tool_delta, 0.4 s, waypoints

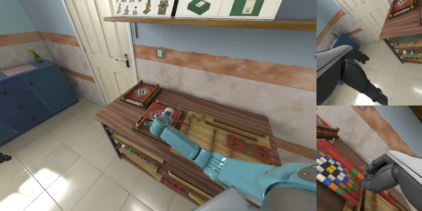R 73 523 483, 21 89 41, 41 -46 79, 9, tips 15 35 124, 24 59 125, 6 59 125. L -430 327 87, 0 100 0, 37 0 -93, 96, tips 15 12 123, 21 -106 124, 4 -106 125. Base. Head -22 41. Camera 1432, 0 65 76, 100 0 0

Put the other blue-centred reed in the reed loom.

R580466504487500500491t501514495i498493498m500493497 L500500500500500500500 E500500
